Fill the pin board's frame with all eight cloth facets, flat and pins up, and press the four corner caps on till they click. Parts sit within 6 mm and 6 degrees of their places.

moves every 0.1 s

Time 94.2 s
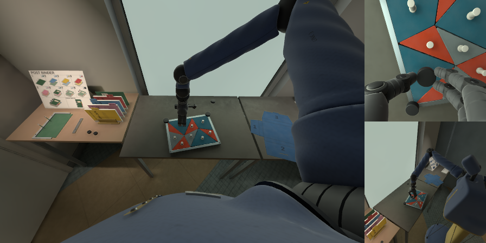C552 R496672377500600501499501400033t500472676i515528678m485527678e585522373

R475499437499467500500e470496505
R474498437500469500500e464497505
R475499437500471500500e462500505
R475499439499474500500e460502505
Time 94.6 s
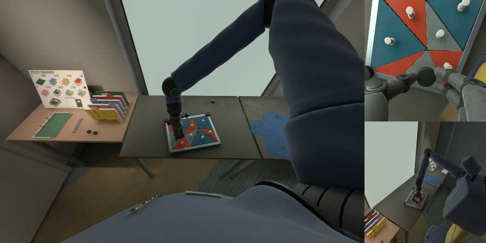C552 R486671350500600501545501411033t500472676i515528678m485527678e569520375

R477501441499478500500e458505504
R481508451499486500500e462512504
R486513464499493500500
R492514481
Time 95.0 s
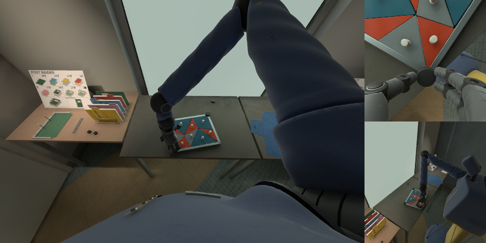C552 R479674332500600501563501423033t500472676i515528678m485527678e551524377

R497513492
R499507498500500500500
R500502499
hold
